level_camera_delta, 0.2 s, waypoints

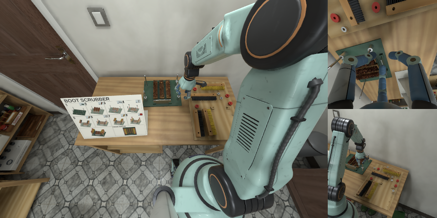R 126 568 412, -2 100 2, -69 0 -73, 34, tips 0 -25 147, 22 12 146, -22 13 146. Base. Head 0 62. Camera 741, 0 88 47, 100 0 0

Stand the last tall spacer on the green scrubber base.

R550510490500524499501t500500500i500500500m500499500 B500500500 E499499
